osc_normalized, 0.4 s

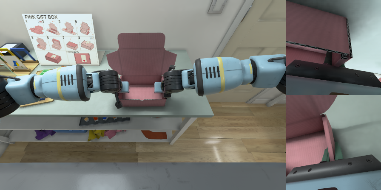R 571 -110 821, 50 1 -86, 1 -100 0, 11. L 571 119 822, 51 0 -86, 0 100 -1, 9. Base. Head 0 53. Camera 191 -1 1286, 60 0 -80, 0 -100 0

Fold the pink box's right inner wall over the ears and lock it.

[0.192, 0.213, 0.065, 0.001, 0.017, 0.000, 0.81, 0.237, 0.224, 0.015, 0.014, -0.014, 0.000, 0.88, -0.001, 0.000, 0.001, 0.000, 0.000]
